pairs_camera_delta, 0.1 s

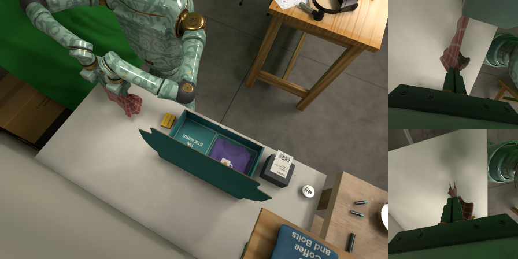R -425 -218 1036, 3 41 91, 48 -81 35, 2. L -319 -166 1014, -7 36 93, 46 -81 35, 2. Base. Camera 1864, 2 -39 -92

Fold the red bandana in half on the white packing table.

R: position x=+3 y=+11 z=+19 rotation rx=-0.1 ry=-0.2 rz=-0.1 grip=-2 | L: position x=+5 y=+12 z=+19 rotation rx=-0.3 ry=+0.2 rz=-0.2 grip=+3
